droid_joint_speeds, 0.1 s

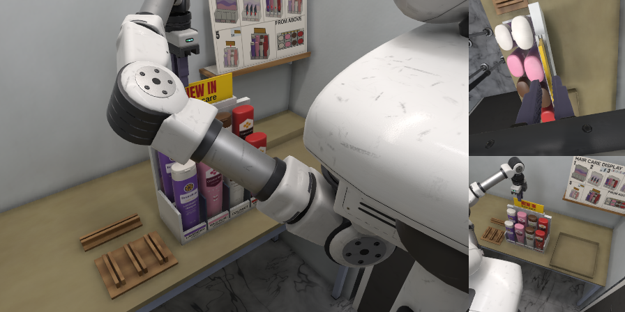R joints -42 119 74 84 61 107 -130, 734 -58 400, 0 0 -100, 99 -17 0, 15. Torso joints 687. Base. Camera 118 397 701, 57 -59 -57, -72 -70 0

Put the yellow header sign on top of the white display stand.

[-0.27, 0.09, -0.23, 0.31, -0.20, 0.03, -0.17, 0.86, 0.000, 0.000, 0.000, 0.00]
